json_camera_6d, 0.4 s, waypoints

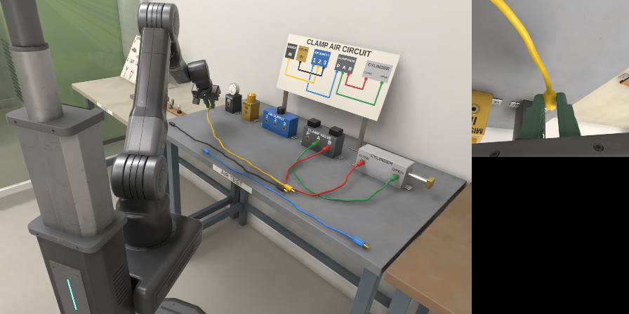R -112 -230 1493, 12 45 88, -96 -16 21, 14. Base. Camera 603, 4 -88 -48
{"arm": {"position": [-0.112, -0.230, 1.493], "rotation": [-0.234, 0.878, -0.417, -0.965, -0.156, 0.212], "gripper": 0.014}, "base": [0.000, 0.000, 0.000]}

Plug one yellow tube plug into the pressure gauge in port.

{"arm": {"position": [-0.109, -0.251, 1.539], "rotation": [-0.558, 0.786, -0.264, -0.752, -0.345, 0.562], "gripper": 0.000}, "base": [0.000, 0.000, 0.000]}
